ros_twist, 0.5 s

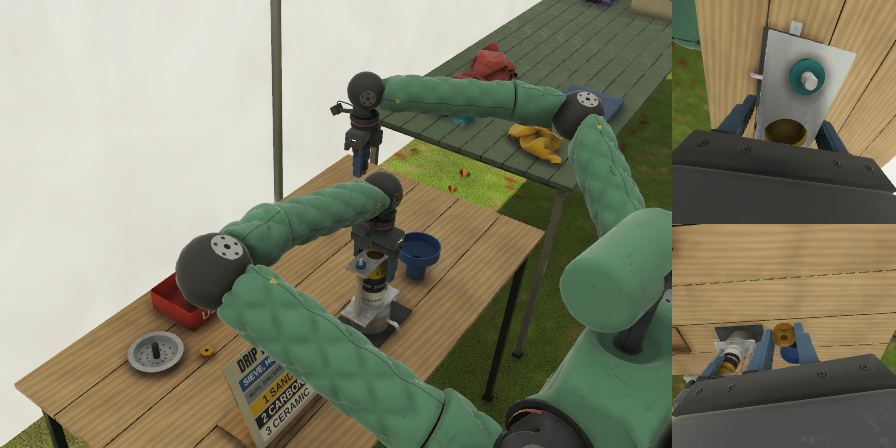R 833 -238 278, 0 0 -100, 31 -95 0, 28. L 633 -78 169, 0 0 -100, 99 15 0, 76. Base. Camera -120 862 1169, 55 -59 -59, -71 -70 4

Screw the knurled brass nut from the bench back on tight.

right_twist: {linear: {x: -0.014, y: 0.007, z: 0.003}, angular: {x: 0.00, y: -0.02, z: 0.03}}
right_gripper: {position: 0.000}
left_twist: {linear: {x: 0.026, y: 0.052, z: 0.178}, angular: {x: 0.00, y: 0.00, z: 0.34}}
left_gripper: {position: 0.066}
cmd_vel: {linear: {x: 0.000, y: 0.000}, angular: {z: 0.000}}
